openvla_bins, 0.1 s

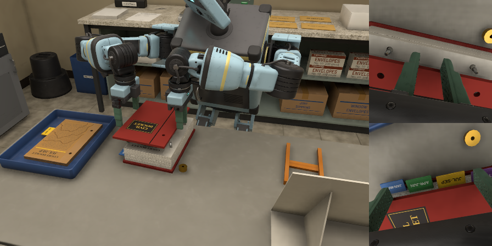R -193 -30 1033, -3 84 54, 32 -51 80, 110. L -9 -2 990, 4 85 53, -31 51 -80, 29. Base. Camera 632, -1 -85 -53

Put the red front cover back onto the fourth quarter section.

128 128 128 128 128 128 255 128 128 128 128 128 128 68 128 128 128
